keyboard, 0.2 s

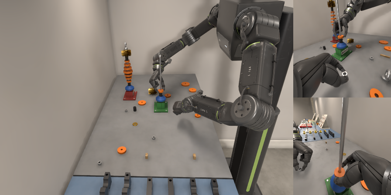R 53 546 1047, 35 82 -46, -80 0 -60, 18, tips 13 18 105, 12 60 106, 6 37 53, -8 35 47, -19 35 43. L 163 608 917, 31 82 48, 84 0 -55, 3, tips 13 -28 104, 14 -51 105, 6 -38 53, -8 -34 48, -18 -34 44. Base. Camera 663, -2 49 87, 100 4 0

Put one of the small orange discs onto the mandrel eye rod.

R> a13 r2 w20 z6 thumb 0 -4 0 index 0 5 0 middle 0 0 1 ring 0 0 1 L> a18 r40 w7 x3
